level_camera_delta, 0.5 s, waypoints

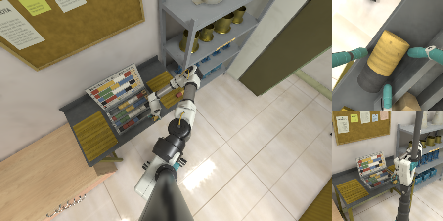R -106 1163 408, -8 99 9, -71 -12 70, 74, tips 0 -44 200, 37 22 199, -38 22 199. Base. Head -57 68. Camera 1181, 0 93 37, 100 0 0

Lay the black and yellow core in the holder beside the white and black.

R500500500500500500477t500512498i488492499m512493498 B500500500
